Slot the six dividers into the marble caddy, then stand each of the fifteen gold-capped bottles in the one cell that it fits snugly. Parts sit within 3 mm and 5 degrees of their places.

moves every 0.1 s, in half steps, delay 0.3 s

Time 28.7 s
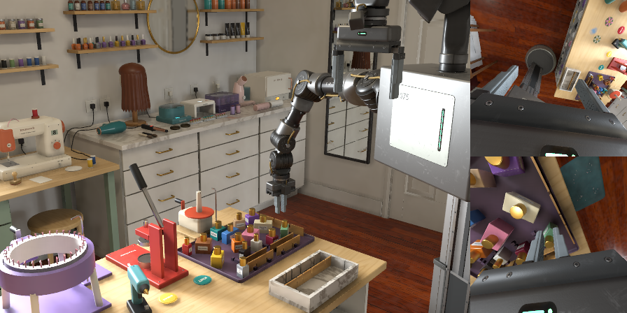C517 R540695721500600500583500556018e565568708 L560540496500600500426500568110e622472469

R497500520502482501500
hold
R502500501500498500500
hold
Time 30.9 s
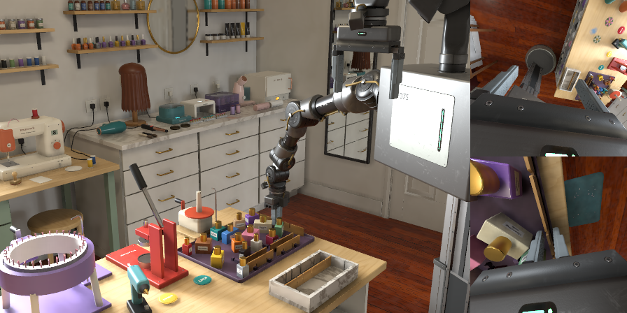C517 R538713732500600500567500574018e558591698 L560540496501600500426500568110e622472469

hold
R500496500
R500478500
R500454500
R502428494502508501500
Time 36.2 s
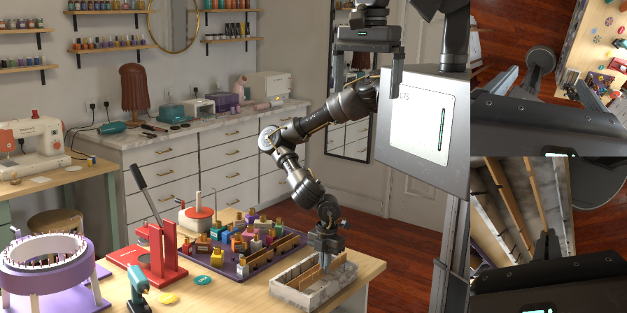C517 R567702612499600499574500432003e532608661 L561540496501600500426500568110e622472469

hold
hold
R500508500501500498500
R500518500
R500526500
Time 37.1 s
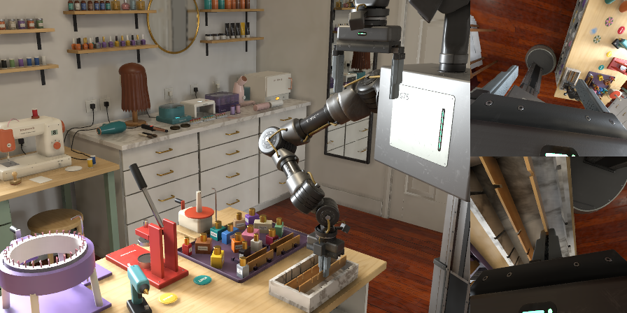C517 R567706612500600500574500432003e532609660 L560540496501600500426500568110e622472469

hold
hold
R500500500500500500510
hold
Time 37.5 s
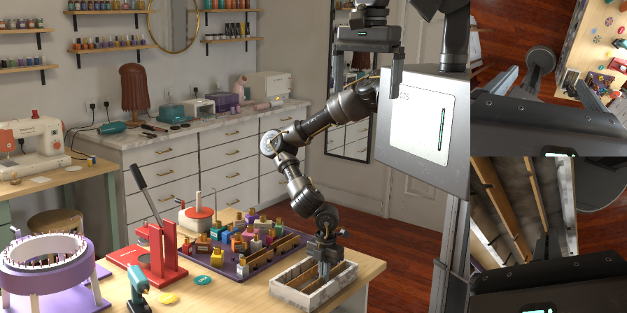C517 R567710612500600500574500432003e533611660 L560540496501600500426500568110e622472469

hold
hold
R500496500
R500478500
R500456500
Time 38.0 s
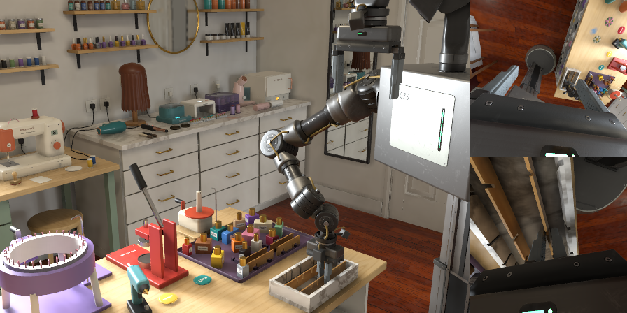C517 R567710612500600500574500432013e533611660 L560540496501600500426500568110e622472469

R499440504
R496438512
R490448535
R482460560501500498505
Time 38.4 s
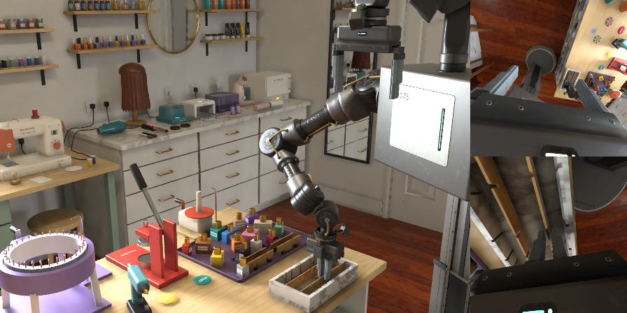C517 R567706612500600500574500432013e532609660 L560540496501600500426500568110e622472469

R474474587e536434606
R470486604e557426620
R465496613e571426619
R465500613e574428603
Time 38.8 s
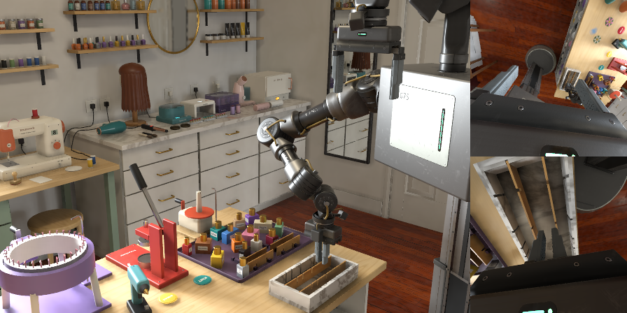C517 R565695618500600500574500432013e531601668 L560540496501600500426500568110e622472469

R465504610
R464506609
R464506609
R465508610
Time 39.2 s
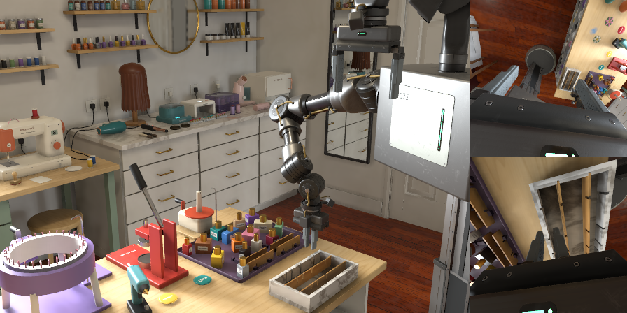C517 R558693641501600500574500432018e544586691 L560540496501600500426501568110e622472469

R468508607
R469506599
R477502576
R483502553
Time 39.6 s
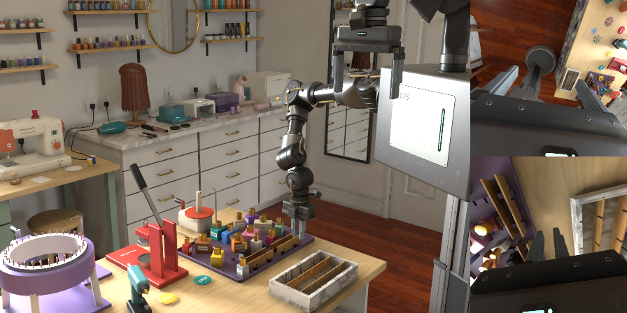C517 R551695663501600500574500432018e556575702 L560540496501600500426500568110e622472469

R492500527
hold
hold
hold
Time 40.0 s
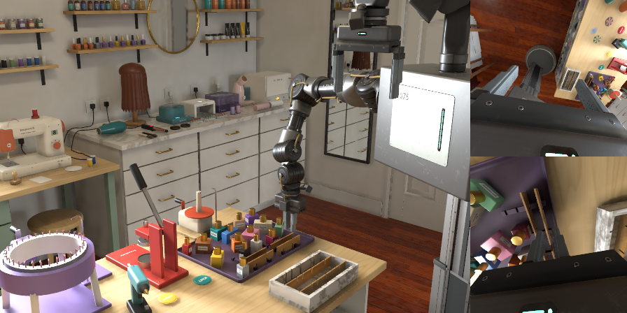C517 R546696679501600500574500432018e561571705 L560540496501600500426500568110e622472469

R500524503
R501548506499498502500
R500566503
R499568502e469546472
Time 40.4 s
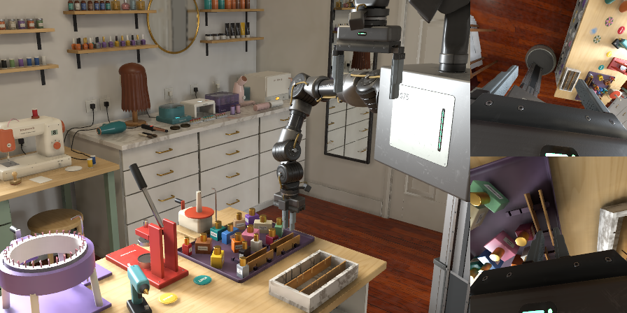C517 R545696681500600500574500432018e561571706 L560540496501600500426500568110e622472469

R500556500
R498538499502500501500
R503520500
R500510500
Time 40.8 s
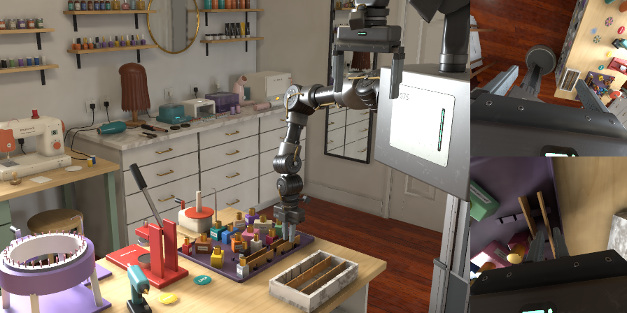C517 R545709681500600500574500433018e556579701 L560540496501600500426500568110e622472469

hold
R500502500
hold
R500500500500500500482
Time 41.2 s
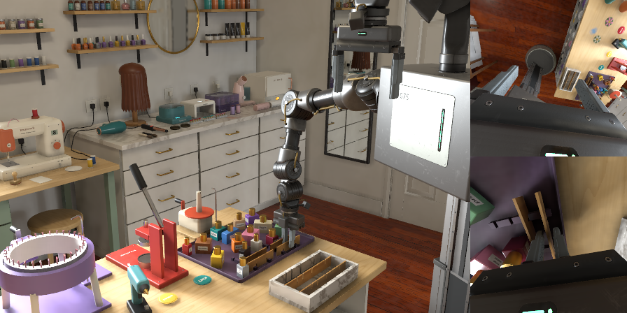C517 R545713681500600500574500433018e554583699 L561540496500600500426500568110e622472469

hold
hold
hold
hold
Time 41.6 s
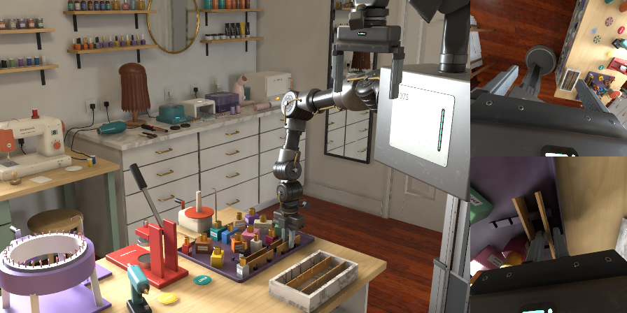C517 R545714681500600500574500433018e554584698 L560540496501600500426500568110e622472469

hold
R500486500
R500464500
R501440496500494500500
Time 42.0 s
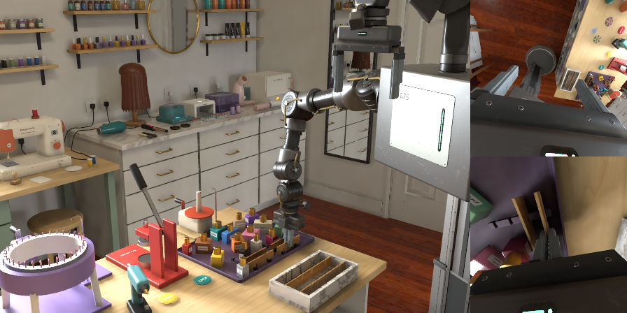C517 R545714681500600500574500433003e554584698 L560540496501600500426500568110e622472469

R501420486500482500500
R503420471500472500500
R502432456500464500500
R504450441500460500500
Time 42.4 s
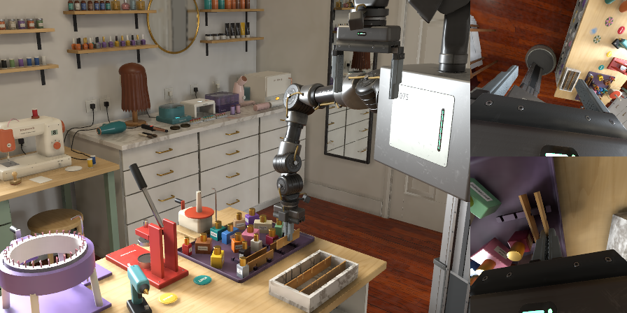C517 R545705681500600500576500435003e556578701 L560540496501600500426501568110e622472469

R503462433500458500500
R505470427500458497500
R503476423500460497500
R504480418500460500500
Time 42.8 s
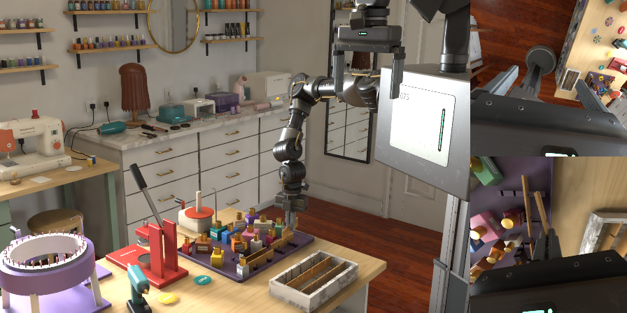C517 R546692671499600500590501456003e560571705 L561540496501600500426500568110e622472469

R504484416500460500500
R504488416500460500500e444528458
R504490416500460500500
R505492414500460500500
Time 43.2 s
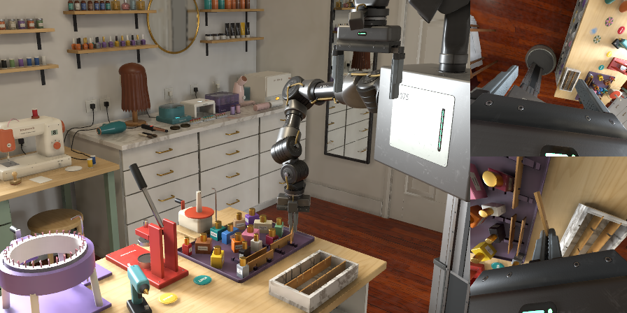C517 R547687656500600500599500484003e555573702 L560540496501600500426501568110e622472469

R505494414500460500500
R504496416500460500500
R505500417501460498500
R506502420501460498500
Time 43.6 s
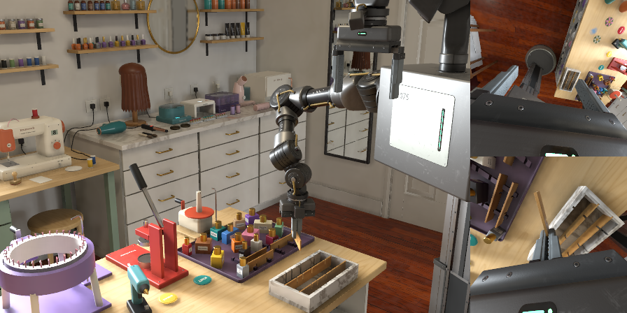C517 R547685638499600500599501513003e543580692 L560540496501600500426501568110e622472469

R506506423500460500500e445528412
R504512428500460500500
R503518433500460500500
R504530441500460500500
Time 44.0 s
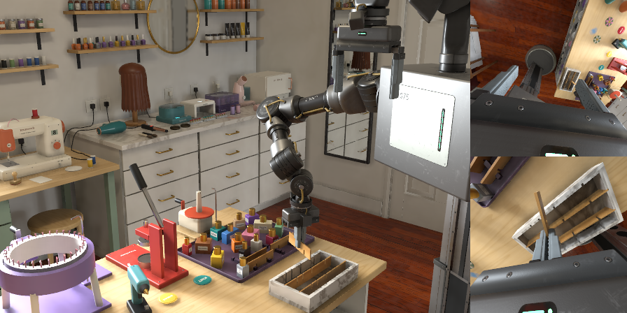C517 R548685621500600500591500541003e531587676 L560540496501600500426501568110e622472469

R503542451500462500500
R502548468500470500500
R501548483499482502500
R501536496499492502500
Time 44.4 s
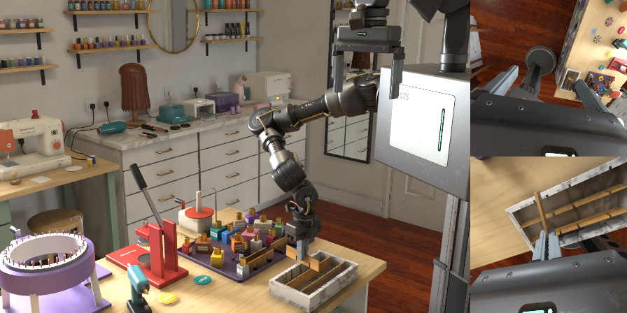C517 R549690608500600500576500565003e523594660 L560540496501600500426500568110e622472469

R500518500
hold
hold
hold
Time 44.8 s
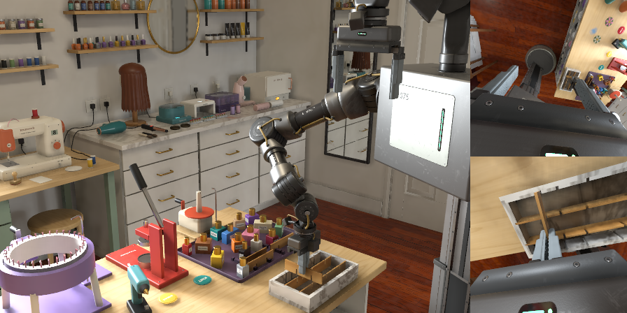C517 R549699605500600500568500574003e524600655 L560540496501600500426500568110e622472469

R500504500503500503500
R500510500506500505500
R500510500506502505500
R500506500
